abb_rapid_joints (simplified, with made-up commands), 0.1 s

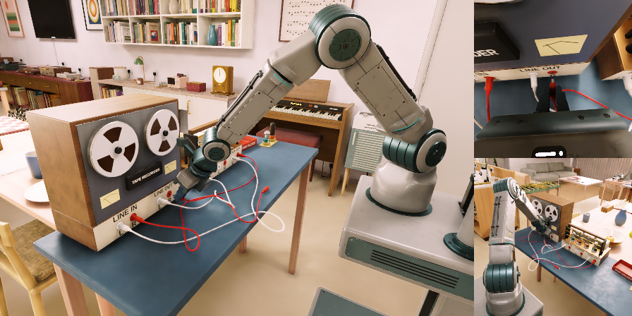R joints -52 44 -27 104 -1 6 36, 618 273 850, 56 2 -83, 3 -100 0, 11. Torso joints 488. Base. Camera 138 806 1264, 45 -81 -38, -87 -49 3
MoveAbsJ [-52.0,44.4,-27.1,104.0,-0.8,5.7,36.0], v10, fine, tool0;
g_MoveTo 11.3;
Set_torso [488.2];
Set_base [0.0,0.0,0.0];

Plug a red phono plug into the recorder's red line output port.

MoveAbsJ [-51.2,44.6,-26.7,103.1,-0.9,6.2,35.7], v40, fine, tool0;
g_MoveTo 0.1;
